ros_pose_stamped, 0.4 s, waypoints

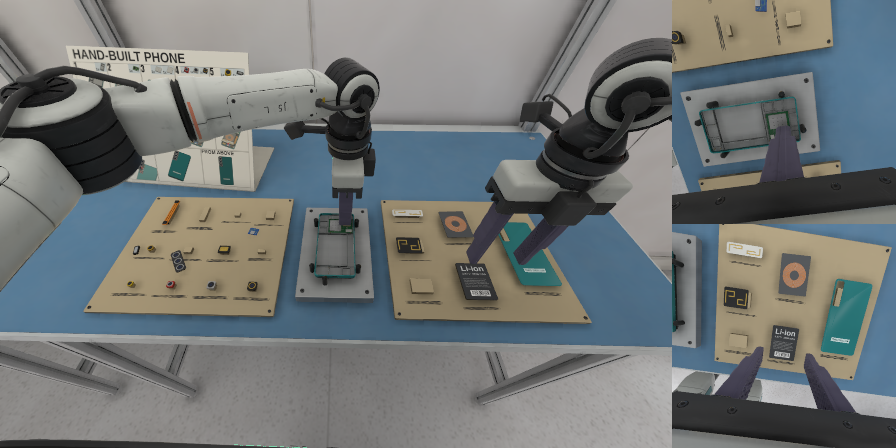R 400 -248 99, 0 1 -100, 1 -100 -1, 66. L 518 -3 43, 0 0 -100, 100 1 0, 0. Base. Head 2 50. Camera 147 3 459, 65 2 -76, 3 -100 0
right_pose: {position: {x: 0.3996, y: -0.2479, z: 0.0989}, orientation: {x: -1.000, y: -0.007, z: 0.001, w: 0.003}}
right_gripper: {position: 0.0662}
left_pose: {position: {x: 0.5179, y: -0.0032, z: 0.0427}, orientation: {x: -0.703, y: -0.711, z: 0.000, w: 0.001}}
left_gripper: {position: 0.0000}
base: {forward: 0.0000, left: 0.0000, turn_left: 0.000}
head: {pan: 0.035, tilt: 0.865}

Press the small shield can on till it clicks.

right_pose: {position: {x: 0.4002, y: -0.2475, z: 0.0985}, orientation: {x: -1.000, y: -0.006, z: -0.002, w: 0.004}}
left_pose: {position: {x: 0.5179, y: -0.0032, z: 0.0367}, orientation: {x: -0.703, y: -0.711, z: 0.001, w: -0.001}}
left_gripper: {position: 0.0001}
